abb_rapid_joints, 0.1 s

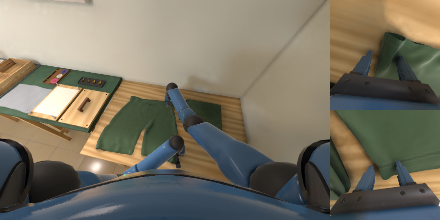R joints -17 41 43 -3 -77 26, 663 -48 837, 14 -2 -99, 14 99 0, 54. L joints -55 -3 109 3 -102 48, 269 -72 837, -1 -7 -100, 13 99 -7, 64. Torso joints 712. Base. Head 0 57. Camera 99 1 1624, 54 0 -84, 0 -100 0
T_ROB_R: MoveAbsJ [-17.3,41.1,43.1,-3.4,-77.0,25.8], vmax, fine, tool0;
T_ROB_R: g_MoveTo 54.0;
T_ROB_L: MoveAbsJ [-55.1,-3.4,108.7,2.7,-102.2,48.1], vmax, fine, tool0;
T_ROB_L: g_MoveTo 63.7;
Set_torso [711.6];
Set_base [0.0,0.0,0.0];
Set_head [0.1,57.4];

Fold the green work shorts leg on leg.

T_ROB_R: MoveAbsJ [-17.5,41.2,42.9,-3.5,-76.8,26.1], vmax, fine, tool0;
T_ROB_R: g_MoveTo 41.8;
T_ROB_L: MoveAbsJ [-54.6,-3.8,108.9,2.9,-101.7,47.7], vmax, fine, tool0;
T_ROB_L: g_MoveTo 41.9;
